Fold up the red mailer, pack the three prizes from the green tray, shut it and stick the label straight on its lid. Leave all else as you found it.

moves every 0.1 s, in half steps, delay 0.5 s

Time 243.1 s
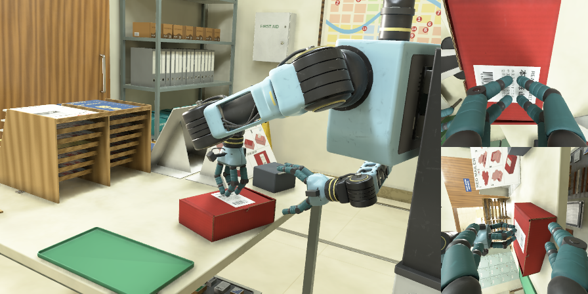C514 R552597543429524566518597484112t518434631i519565631m481564631r481435631e632567569 L513604554499600500435499576005t518511631i519489631m481489631r481511632e496542479

L509492488
L520488474
L529488462r500499500
R503498497 L534496459
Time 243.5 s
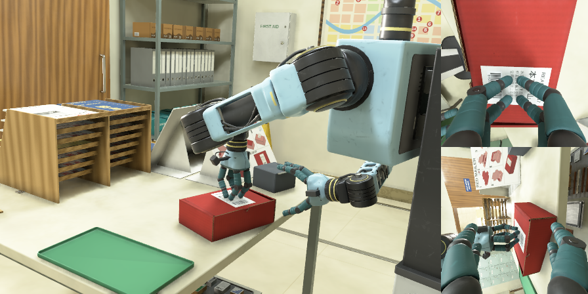C514 R552597543429524566518597484112t518433631i519566631m481566631r481434631e632566569 L514605552499600501435499576005t518511631i519490631m481489631r481511631e496543478

L529506464
L519518478
L509522490
L503518497
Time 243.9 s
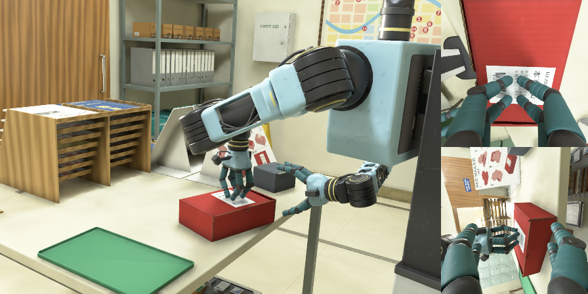C514 R552597544429524566518597484112t518433631i519566631m481566631r481434631e632567569 L516604550500600500435500576005t518511631i519490631m481489631r481511631e495543477

L503512497
L503500497
L499490494m500501500r500501501
L482486481
